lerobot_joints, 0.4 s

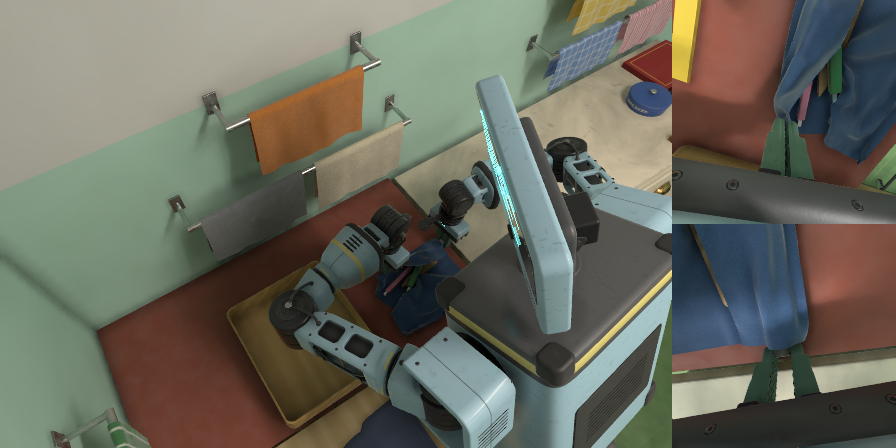R joints 84 42 -86 116 65 -86 -15, 395 -164 15, -1 1 -100, 100 -1 -1, 16. L joints 95 24 -86 110 -105 93 -1, 407 58 87, -1 0 -100, -100 -6 1, 2. Torso joints 444. Base. Camera -16 511 1220, 45 -32 -83, -61 -79 -3
{"right_j1.pos": 84.2, "right_j2.pos": 42.1, "right_j3.pos": -85.9, "right_j4.pos": 116.4, "right_j5.pos": 65.3, "right_j6.pos": -85.7, "right_j7.pos": -14.7, "right_grip.pos": 15, "left_j1.pos": 95.1, "left_j2.pos": 24.2, "left_j3.pos": -86.0, "left_j4.pos": 110.4, "left_j5.pos": -105.3, "left_j6.pos": 92.7, "left_j7.pos": -1.4, "left_grip.pos": 2, "t1.pos": 444.4, "forward.pos": 0.0, "left.pos": 0.0, "turn_left.pos": 0.0}

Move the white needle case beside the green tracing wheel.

{"right_j1.pos": 86.4, "right_j2.pos": 42.4, "right_j3.pos": -86.2, "right_j4.pos": 117.5, "right_j5.pos": 67.2, "right_j6.pos": -86.3, "right_j7.pos": -14.0, "right_grip.pos": 8, "left_j1.pos": 95.3, "left_j2.pos": 24.1, "left_j3.pos": -85.7, "left_j4.pos": 109.4, "left_j5.pos": -105.0, "left_j6.pos": 92.6, "left_j7.pos": -2.3, "left_grip.pos": 2, "t1.pos": 443.9, "forward.pos": 0.2, "left.pos": 0.1, "turn_left.pos": 0.0}
